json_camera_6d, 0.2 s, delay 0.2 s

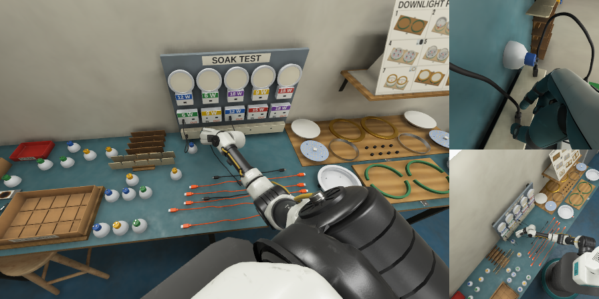R -81 -67 918, -8 -27 96, -99 9 -6, 13, tips 15 27 125, 15 66 126, 7 44 74, -10 40 66, -22 39 60. Base. Head -36 50. Camera 717, 0 -64 -77
{"arm": {"position": [-0.081, -0.067, 0.918], "rotation": [0.072, 0.958, 0.279, -0.994, 0.093, -0.061], "gripper": 0.013, "thumb": [0.015, 0.027, 0.125], "index": [0.015, 0.066, 0.126], "middle": [0.007, 0.044, 0.074], "ring": [-0.010, 0.040, 0.066], "little": [-0.022, 0.039, 0.060]}, "base": [0.000, 0.000, 0.000], "head": [-0.629, 0.868]}

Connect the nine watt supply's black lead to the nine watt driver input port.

{"arm": {"position": [-0.077, -0.059, 0.892], "rotation": [0.063, 0.959, 0.277, -0.996, 0.080, -0.050], "gripper": 0.013, "thumb": [0.014, 0.027, 0.125], "index": [0.014, 0.066, 0.125], "middle": [0.007, 0.044, 0.074], "ring": [-0.010, 0.040, 0.066], "little": [-0.021, 0.039, 0.059]}, "base": [0.000, 0.000, 0.000], "head": [-0.629, 0.868]}
